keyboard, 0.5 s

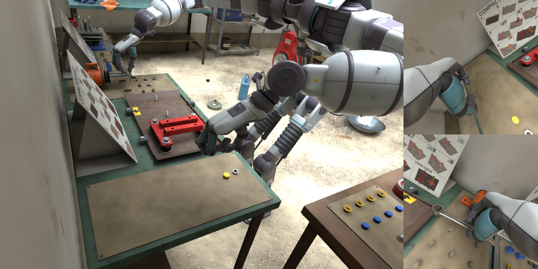R -322 509 1239, 4 100 -6, -87 0 -49, 14, tips 21 41 153, 33 75 154, 9 76 154. L 101 434 540, -1 100 0, 93 0 37, 16, tips 24 -33 133, 26 -84 135, 9 -54 93. Base. Camera 608, 7 57 82, 99 -12 0

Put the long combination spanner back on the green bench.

R> a11 f56 w16 e3 x14 L> x1
